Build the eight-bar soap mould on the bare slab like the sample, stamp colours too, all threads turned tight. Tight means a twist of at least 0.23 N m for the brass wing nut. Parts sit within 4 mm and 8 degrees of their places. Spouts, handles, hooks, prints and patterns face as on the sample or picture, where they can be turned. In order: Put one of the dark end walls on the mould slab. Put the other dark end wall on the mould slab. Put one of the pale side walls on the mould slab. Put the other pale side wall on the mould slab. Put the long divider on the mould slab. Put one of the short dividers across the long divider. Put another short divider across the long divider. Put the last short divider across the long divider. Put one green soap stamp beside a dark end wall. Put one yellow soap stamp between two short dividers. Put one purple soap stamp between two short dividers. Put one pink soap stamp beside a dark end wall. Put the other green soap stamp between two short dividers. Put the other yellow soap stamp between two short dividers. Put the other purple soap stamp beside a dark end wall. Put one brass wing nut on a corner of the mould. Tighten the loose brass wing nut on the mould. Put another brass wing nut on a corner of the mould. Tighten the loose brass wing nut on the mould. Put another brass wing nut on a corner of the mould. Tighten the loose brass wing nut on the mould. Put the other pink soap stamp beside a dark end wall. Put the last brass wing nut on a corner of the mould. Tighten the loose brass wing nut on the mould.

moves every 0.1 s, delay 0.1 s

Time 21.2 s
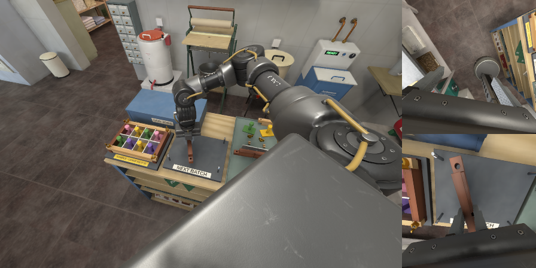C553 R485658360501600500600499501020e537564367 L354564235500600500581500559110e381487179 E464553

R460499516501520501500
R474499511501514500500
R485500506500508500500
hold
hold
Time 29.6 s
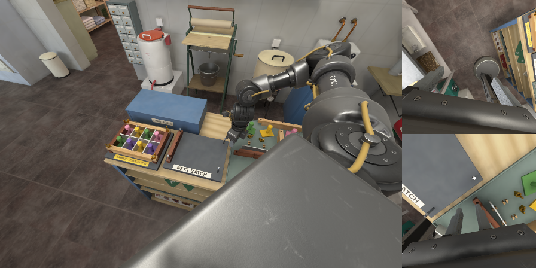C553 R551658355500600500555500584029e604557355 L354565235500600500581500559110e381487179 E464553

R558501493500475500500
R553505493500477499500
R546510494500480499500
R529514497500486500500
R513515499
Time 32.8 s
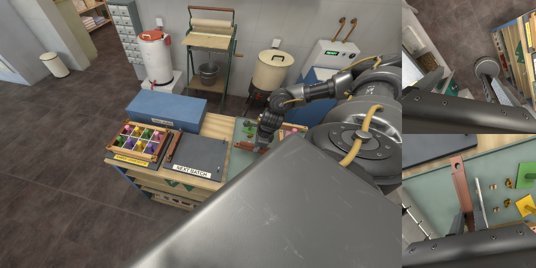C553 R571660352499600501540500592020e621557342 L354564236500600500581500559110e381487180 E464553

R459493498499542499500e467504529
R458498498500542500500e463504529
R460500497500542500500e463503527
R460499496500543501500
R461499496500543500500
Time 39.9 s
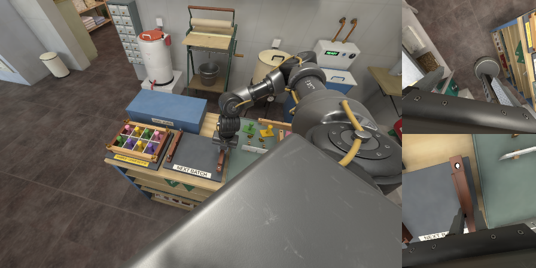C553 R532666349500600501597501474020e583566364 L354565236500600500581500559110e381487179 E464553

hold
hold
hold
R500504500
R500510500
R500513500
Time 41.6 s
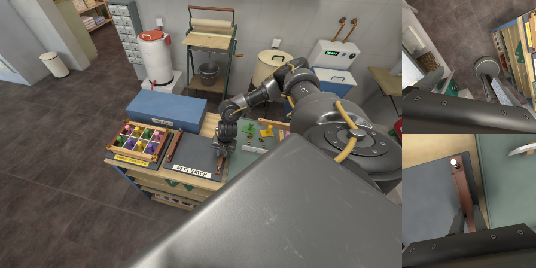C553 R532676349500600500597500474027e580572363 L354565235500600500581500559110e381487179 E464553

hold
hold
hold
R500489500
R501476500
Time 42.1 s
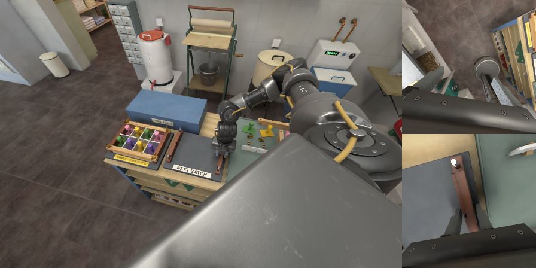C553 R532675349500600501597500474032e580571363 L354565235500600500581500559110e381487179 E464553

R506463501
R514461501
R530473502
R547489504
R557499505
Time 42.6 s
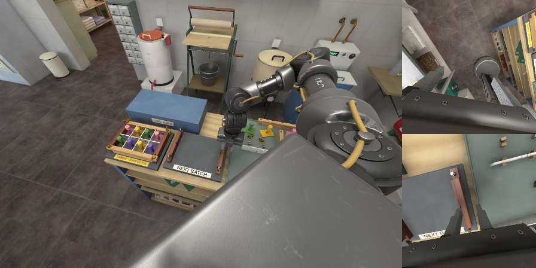C553 R540660350500600501597500474032e590563362 L354565236500600500581500559110e381487179 E464553

R558501505
R557500505
R557500504
R556499505500501500500
R556500505
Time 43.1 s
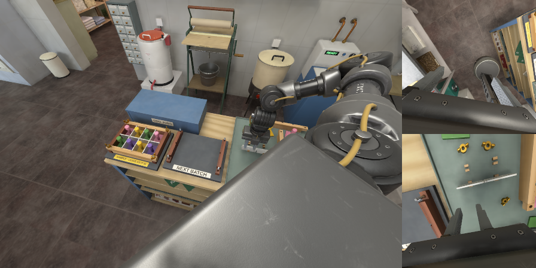C553 R571661352500600501597500474032e621557342 L354565235500600500581500559110e381487179 E464553

R557500505
R558500505
R557500505e525492464
R555500505e522495467 Le501502500
R554500505e516495471
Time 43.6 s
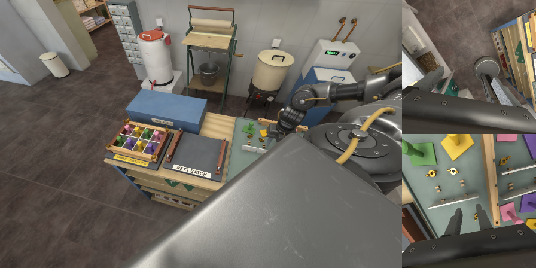C553 R600660355500600500596500473032e636551323 L354564235500600500581500559110e381487179 E464553

R549502505500500500500e512494480
R534508503e505498493
R517513501e499502502
R504510501e497503505
Re498501502
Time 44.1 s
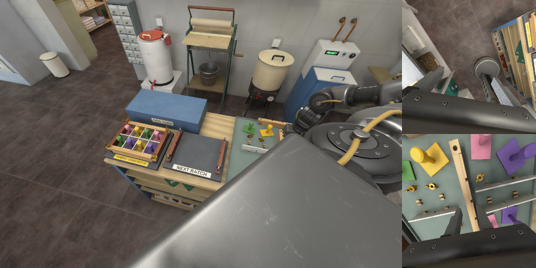C553 R615663356500600500596500473032e638550319 L354564236500600500581500559110e381487179 E464553

hold
R500500499
hold
hold
R500511500
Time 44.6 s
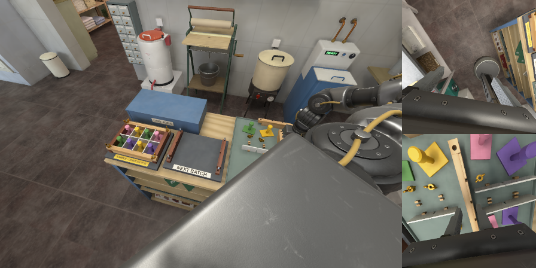C553 R615664356500600500596500473032e638551320 L354565236500600500581500559110e381487179 E464553

R500523500
R500530500
R500529501
R500524500
R500517500
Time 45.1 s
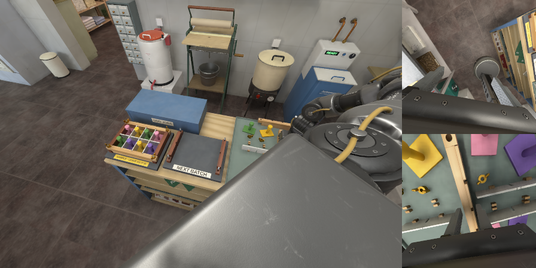C553 R615677356500600500596500473032e632554328 L354564235500600500581500559110e381487179 E464553

R500509499
hold
hold
hold
R500500500
R500500500500500500468
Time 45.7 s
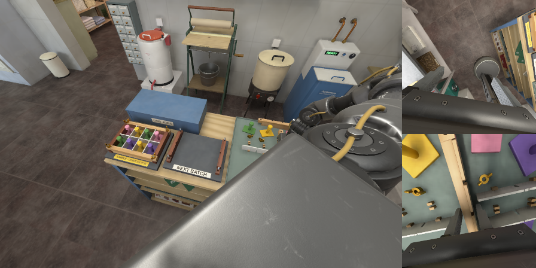C553 R615679356500600500596500473032e631555330 L354565235500600500581500559110e381487179 E464553

hold
R500500500
hold
hold
hold
R500493500
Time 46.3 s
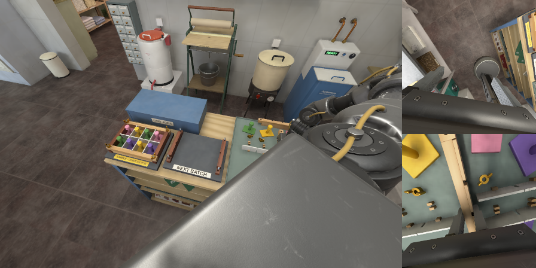C553 R615680356500600500596500473020e631555330 L354565235500600500581500559110e381487179 E464553

R500481500
R500463500
R499445500
R493437500499503500500
R482440503499507500500
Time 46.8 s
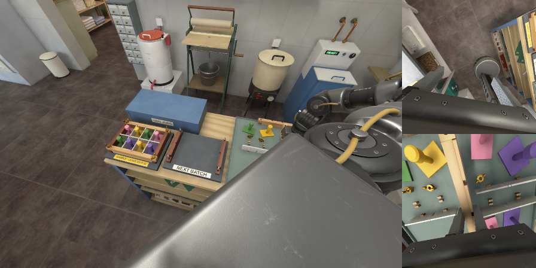C553 R614663356500600501596500473020e637551321 L354564235500600500581500559110e381487179 E464553

R467456507499513500500
R451478511500520500500
R439495514499524500500
R436501514499526500500
R436500514500526500500
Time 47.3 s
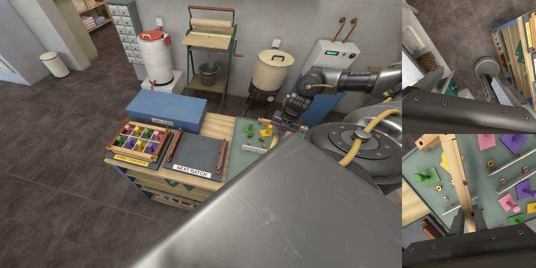C553 R590649361500600500581500441020e632551328 L354564235500600500581500559110e381487179 E464553

R437499512500526500500
R436499512500526500500
R437499512500526500500
R436499513500526500500
R437500513500526500500
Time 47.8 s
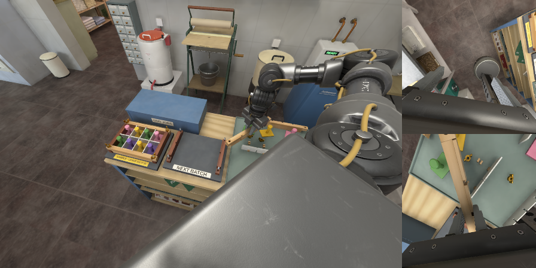C553 R561648368500600500551500414020e616556347 L354564236500600500581500559110e381487179 E464553

R437500513500526500500e444503534
R437499512500526501500e441495531
R437498513501527501500e440490527
R437499513501527500500e439493522
R438501512500526500500e436495518
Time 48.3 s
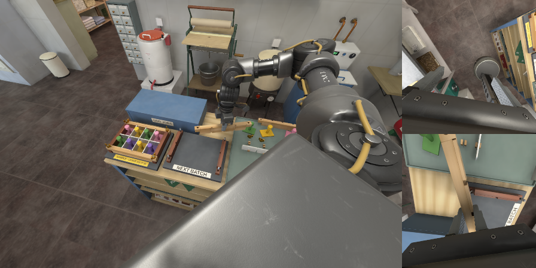C553 R527648375500600500503500400020e581556365 L354564235500600500581500559110e381487179 E464553

R438504512500526500500e436499513
R451515510500520500500
R472530506500512500500
R490537502
R500532500501501501500
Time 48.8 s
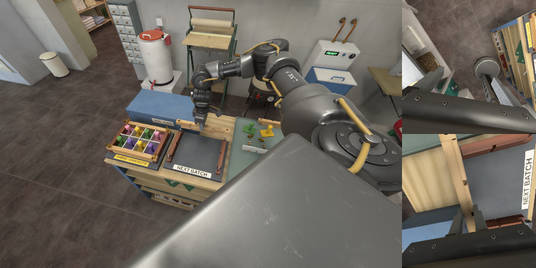C553 R507659379501600499474499403020e559562369 L354565235500600500581500559110e381487179 E464553

R502520500
hold
R500501500
hold
hold
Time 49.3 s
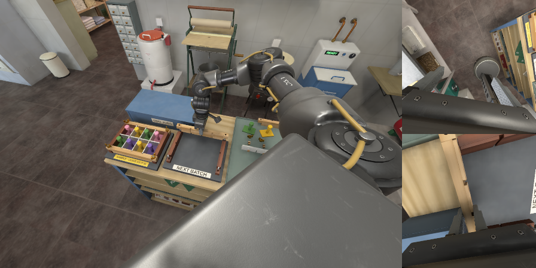C553 R506664379500600500474500403020e558565368 L354565235500600500581500559110e381487179 E464553

R502502500500501500500
R502504500
R502506500
R500506500
R500507500
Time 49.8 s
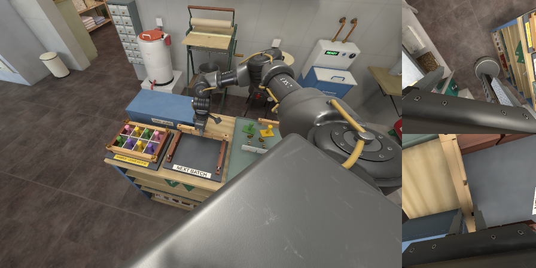C553 R507666379500600500473500404020e558567368 L354565235500600500581500559110e381487179 E464553

R499506500
R500504499
hold
hold
hold
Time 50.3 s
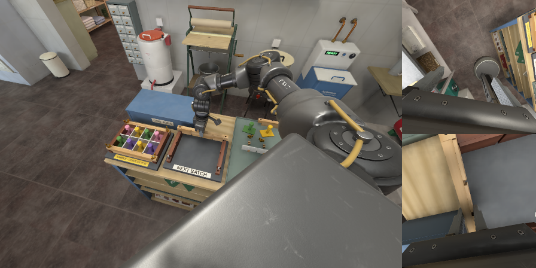C553 R507668379500600500474500404020e558568368 L354565235500600500581500559110e381487179 E464553

hold
R500502500
R500505500
R500507500
R500507499
R500505499
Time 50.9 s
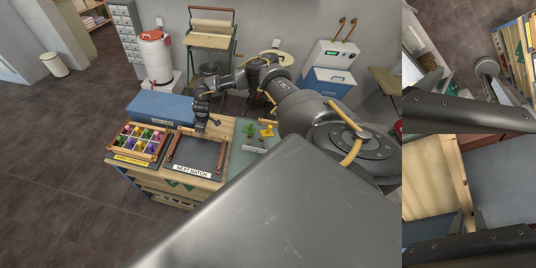C553 R507670379500600500473500404020e557569367 L354565235500600500581500559110e381487179 E464553

hold
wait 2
R501502500
R501500500
hold
R501501501
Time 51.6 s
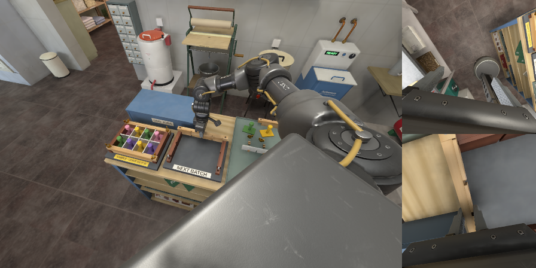C553 R507670379500600500473500404020e557569367 L354565235500600500581500559110e381487179 E464553

R500501501
R499501501
R498501499
R499501498
R500502497
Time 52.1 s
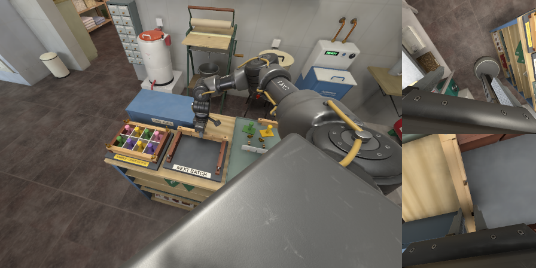C553 R506671379500600500474500404020e557570367 L354565235500600500581500559110e381487179 E464553

R501501498
R502501499
R503501500
R502501501
R501501502
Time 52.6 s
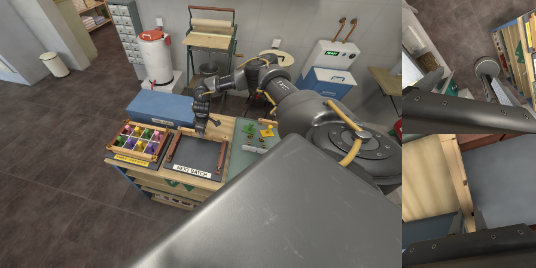C553 R507671379501600500474500404020e557570368 L354565236500600500581500559110e381487179 E464553

R500502501
R500502500
hold
hold
hold
R500506500
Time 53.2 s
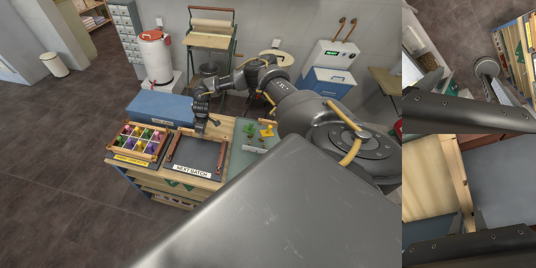C553 R507671379501600500473500404020e556570367 L354565235500600500581500559110e381487179 E464553

R500512501
R500513501
R501510501
R501511501
hold
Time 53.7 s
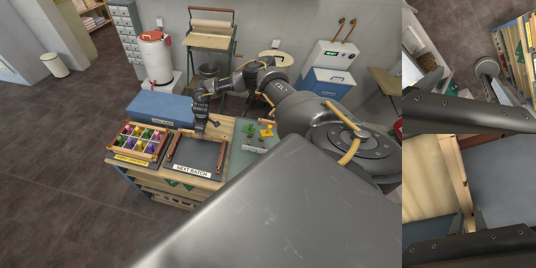C553 R506673381500600500473500404020e556572368 L354565236500600500581500559110e381487180 E464553

hold
R501505501
R501501500
R501500501
R501501502
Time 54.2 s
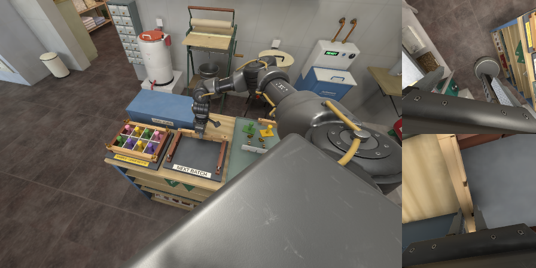C553 R506673380500600500473500404020e556571367 L354565236500600500581500559110e381487179 E464553

hold
R499501502
R499501501
R499501499
R500502499
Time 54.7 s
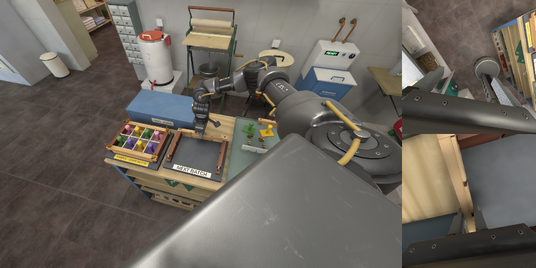C553 R506673380500600500473500404020e556571367 L354565236500600500581500559110e381487179 E464553

R501502498
R502502499
R503502501
R502502502
R501503503
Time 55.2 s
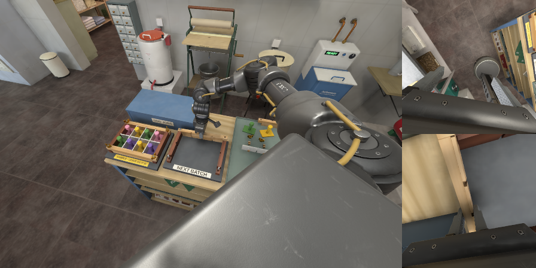C553 R507673380500600500473500404020e557571367 L354565236500600500581500559110e381487179 E464553

R500507502
R500510501
R501511500
hold
hold
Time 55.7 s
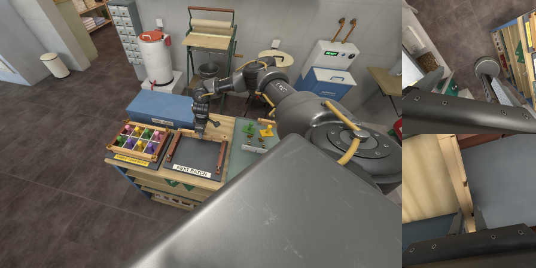C553 R506673381500600500473500404020e556572368 L354565236500600500581500559110e381487180 E464553

hold
hold
R501505500
R501501500
R500500501
R499501501
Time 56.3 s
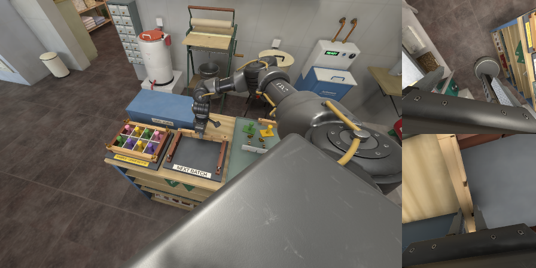C553 R506673379500600500473500404020e557571367 L354565235500600500581500559110e381487179 E464553

R499501500
R500501499
R501501499
R502501499
R502501500
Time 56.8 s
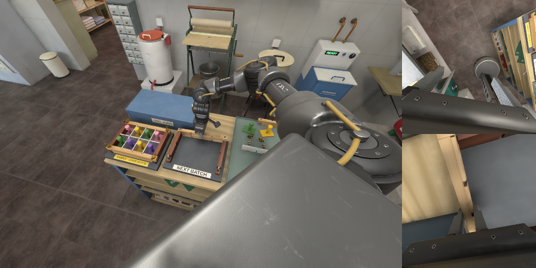C553 R507673379500600500473500404020e557571367 L354565235500600500581500559110e381487179 E464553

R502502502
R501502502
R500502502
R499502501
R498502500
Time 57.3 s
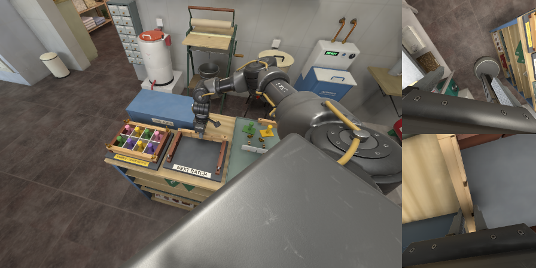C553 R506673380500600500473500404020e556572367 L354565236500600500581500559110e381487179 E464553

R499502499
R501502498
R502502499
R503503500
R502507500
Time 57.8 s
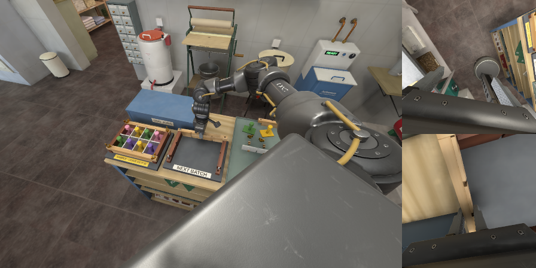C553 R507673380500600500473500404020e557572367 L354565236500600500581500559110e381487179 E464553

R501510500
R501511500
hold
hold
R501506500
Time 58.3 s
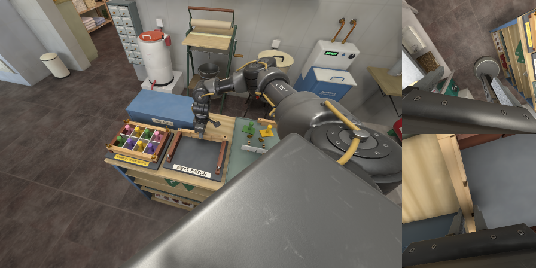C553 R506673380500600500473500404020e556572368 L354565236500600500581500559110e381487180 E464553

R501501500
R501500500
hold
hold
hold
